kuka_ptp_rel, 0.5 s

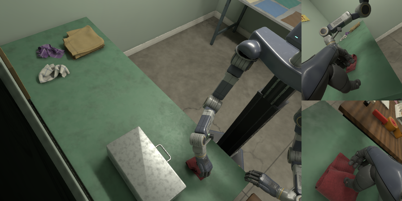R joints -18 39 -12 57 37 -83 -67, 488 76 847, 1 -8 -100, -9 99 -8, 34, tips 15 23 124, 21 72 125, 4 72 126, -13 72 121, -27 74 110. L joints 97 26 -64 89 90 -111 -89, 331 276 922, 9 -46 -88, -18 86 -47, 45, tips 15 -17 124, 21 -77 125, 4 -77 125, -13 -77 121, -28 -79 109. Torso joints 637. Base. Camera 1059 201 2041, -39 -45 -80, -83 55 10

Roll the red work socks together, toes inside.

R: PTP_REL {A1 4.86, A2 -5.44, A3 5.92, A4 5.93, A5 10.23, A6 -0.65, A7 -7.02}
R: GRIP(42.0)
R: SET_thumb({thumb_x 0.0, thumb_y -5.5, thumb_z 0.2})
R: SET_index({index_x 0.0, index_y 2.5, index_z 0.0})
R: SET_middle({middle_x -0.1, middle_y 3.0, middle_z 0.1})
R: SET_ring({ring_x 0.0, ring_y 2.0, ring_z 0.1})
R: SET_little({little_x -0.1, little_y 3.0, little_z 0.0})
L: GRIP(45.2)
